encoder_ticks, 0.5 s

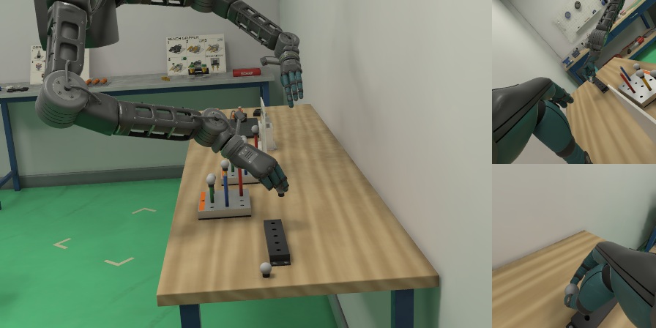R joints -9 47 -22 103 -7 -47 117, 503 -369 110, 47 32 -83, 56 -83 0, 7, tips 14 33 124, 16 64 125, 7 45 63, -10 42 56. L joints 86 30 -120 69 -7 43 71, 582 61 243, 7 -35 -93, 7 94 -34, 96, tips 15 12 123, 21 -106 124, 4 -106 125, -13 -107 122. Torso joints 552. Camera 398 -1871 585, 2 96 -27, 100 -3 -6
1948,2580,1799,3222,1970,1512,3378,7,14,33,124,16,64,125,7,45,63,-10,42,56,3027,2390,678,2837,1971,2536,2857,96,15,12,123,21,-106,124,4,-106,125,-13,-107,122,552

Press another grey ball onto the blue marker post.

1775,2646,1809,3466,1895,1440,3421,0,20,67,107,22,30,108,7,44,63,-10,44,55,3027,2389,678,2837,1971,2535,2857,96,15,12,123,21,-106,124,4,-106,125,-13,-107,122,552
